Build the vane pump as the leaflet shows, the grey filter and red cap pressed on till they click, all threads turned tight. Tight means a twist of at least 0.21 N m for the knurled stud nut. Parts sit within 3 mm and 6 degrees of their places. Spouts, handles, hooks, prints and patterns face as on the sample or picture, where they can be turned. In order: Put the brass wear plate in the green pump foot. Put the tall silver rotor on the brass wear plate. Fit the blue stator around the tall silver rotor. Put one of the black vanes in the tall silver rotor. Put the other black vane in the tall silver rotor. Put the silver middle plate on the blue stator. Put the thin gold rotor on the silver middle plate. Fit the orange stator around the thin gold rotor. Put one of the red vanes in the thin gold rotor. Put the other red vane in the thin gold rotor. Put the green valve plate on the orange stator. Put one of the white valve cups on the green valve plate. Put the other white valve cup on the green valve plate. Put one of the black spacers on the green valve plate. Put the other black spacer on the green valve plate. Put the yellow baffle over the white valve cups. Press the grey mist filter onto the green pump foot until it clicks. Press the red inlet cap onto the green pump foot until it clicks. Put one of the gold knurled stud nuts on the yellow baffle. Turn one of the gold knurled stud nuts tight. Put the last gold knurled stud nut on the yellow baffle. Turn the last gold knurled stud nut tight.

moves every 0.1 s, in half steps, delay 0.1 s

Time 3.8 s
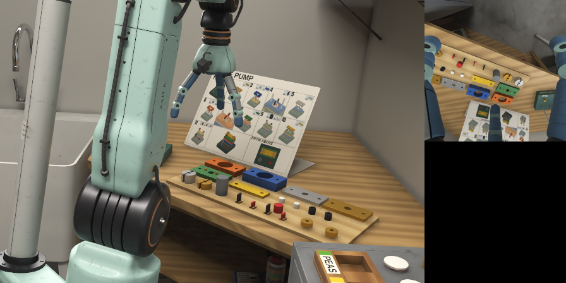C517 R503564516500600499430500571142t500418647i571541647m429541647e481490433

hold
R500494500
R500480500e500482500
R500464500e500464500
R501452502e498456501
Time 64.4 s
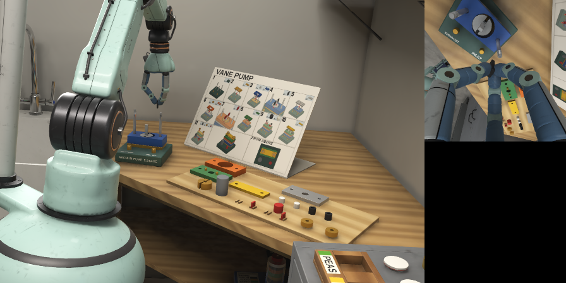C517 R462587633504600498600496500001t500486646i506502647m495502647e455500551

R484560523503518501500
R497580507
R502574499
R502554499
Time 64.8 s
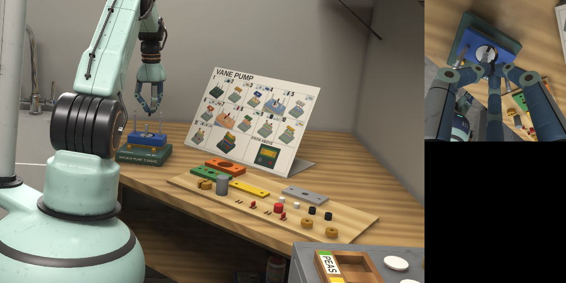C517 R457599639504600498598496483001t500486646i506502647m495502647e453507558

R500528500
hold
hold
hold
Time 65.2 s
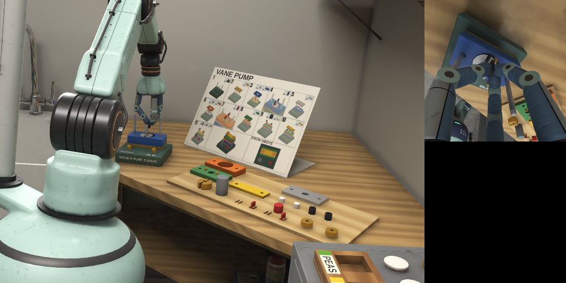C517 R457606639504600499599496483001t500486646i506502647m495502647e453509560

hold
R496514498499500498500
R492528496498500497500
R493530497
R496520498
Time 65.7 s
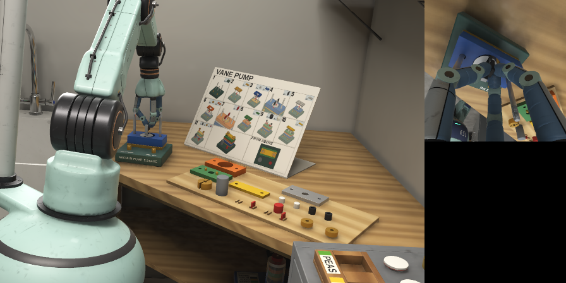C517 R456610638506600498598494483001t500486646i506502647m495502647e452511561

R499510498
hold
hold
hold
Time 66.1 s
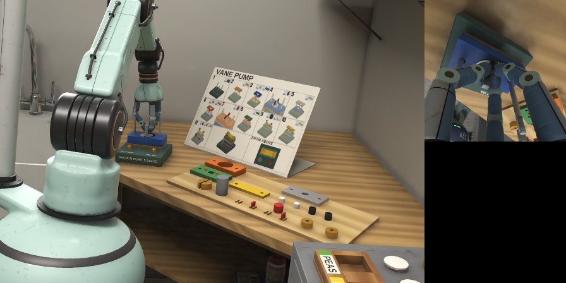C517 R456612638506600498598494484001t500486646i506502647m495502647e452511561

R500506500
R500512500
hold
hold
hold
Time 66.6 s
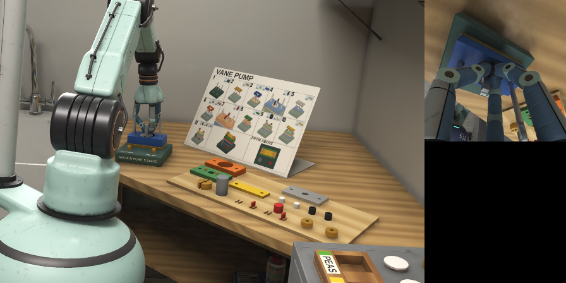C517 R456614638505600498598494484001t500486646i506502647m495502647e452512562

Rt500495499i501502500m498502500
Rt500490502
Rt500486504m498502500
Rt500486504
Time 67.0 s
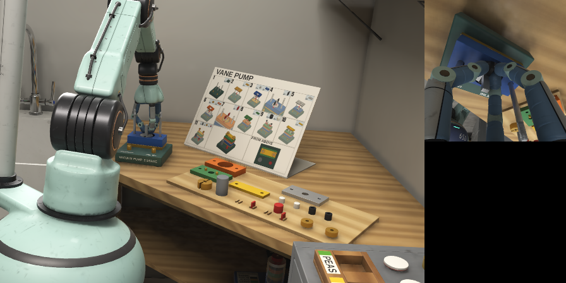C517 R456614638505600498598494484008t500479646i508503647m494503647e452512562

Rt500486503
Rt500486502
Rt500486502
Rt500486502
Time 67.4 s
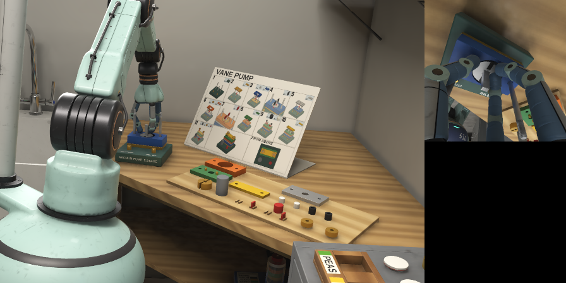C517 R456613638505600498598494483018t500465649i508504647m493504647e452512562

Rt500486501
Rt500486501
Rt500486500
Rt500486500
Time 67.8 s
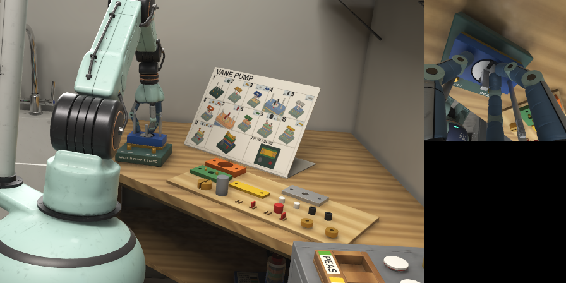C517 R457613638505600498598495483023t500458650i508504647m493504647e453511562

R496502501t500486500
R498482501t500486499
R500454500t500486498
R499420498t500486498
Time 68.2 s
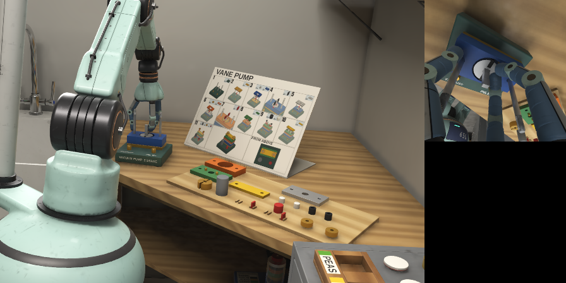C517 R456610638505600498598494484034t500442650i508504647m493504647e452511561

R501402497t500486497
R508410494t500490498
R523436487499496498500
R551460472500486500500
